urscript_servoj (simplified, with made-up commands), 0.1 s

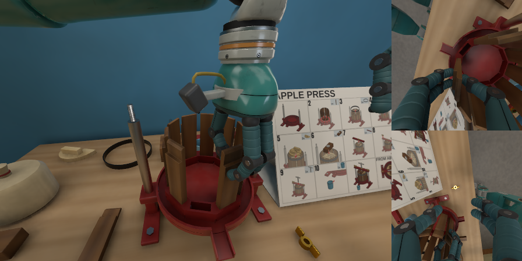R joints 97 84 -78 131 -76 82 66, 337 -239 293, 0 1 -100, -100 -2 0, 54, tips 0 -36 145, 12 35 146, -12 35 146. L joints 85 22 -68 96 -99 93 119, 373 -59 191, -4 -2 -100, 86 51 -5, 10, tips 0 14 145, 12 -12 146, -12 -13 147. Torso joints 481. Base. Head 0 28. Camera 199 0 344, 88 0 -47, 0 -100 0
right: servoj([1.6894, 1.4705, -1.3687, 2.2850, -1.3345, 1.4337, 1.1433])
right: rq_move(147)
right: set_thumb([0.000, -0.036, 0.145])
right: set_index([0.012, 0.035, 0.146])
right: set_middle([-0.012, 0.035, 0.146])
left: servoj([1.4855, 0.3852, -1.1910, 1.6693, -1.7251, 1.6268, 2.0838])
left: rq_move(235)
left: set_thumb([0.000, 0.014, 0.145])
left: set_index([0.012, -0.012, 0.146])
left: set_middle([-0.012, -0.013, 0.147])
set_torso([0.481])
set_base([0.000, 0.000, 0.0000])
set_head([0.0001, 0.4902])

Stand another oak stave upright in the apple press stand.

right: servoj([1.6904, 1.4713, -1.3680, 2.2856, -1.3341, 1.4342, 1.1436])
right: rq_move(146)
right: set_middle([-0.012, 0.035, 0.147])
left: servoj([1.4865, 0.3856, -1.1912, 1.6703, -1.7245, 1.6271, 2.0761])
left: rq_move(225)
left: set_thumb([0.000, 0.017, 0.145])
left: set_index([0.012, -0.015, 0.146])
left: set_middle([-0.012, -0.016, 0.147])
set_base([0.000, 0.000, 0.0001])
